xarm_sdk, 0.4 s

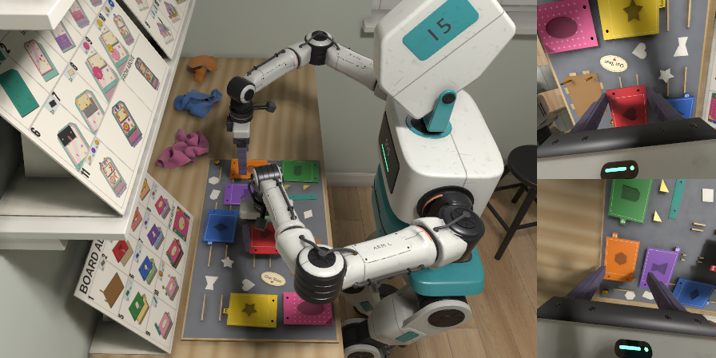R 512 -231 882, 0 0 -100, -1 100 0, 96. L 434 86 860, 0 0 -100, 100 1 0, 87. Base. Camera 417 828 1863, 1 -70 -71, -100 -2 1
right.set_servo_cartesian([512.0, -230.9, 881.9, -179.8, 0.0, -179.5])
right.set_gripper_position(638)
left.set_servo_cartesian([433.5, 86.4, 859.8, 179.7, 0.1, 90.5])
left.set_gripper_position(581)
base.move(0.0, 0.0, 0.0)

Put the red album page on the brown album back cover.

right.set_servo_cartesian([511.8, -230.8, 882.3, -179.8, 0.0, -179.5])
left.set_servo_cartesian([370.1, 107.5, 874.5, 180.1, 0.0, 90.5])
left.set_gripper_position(505)
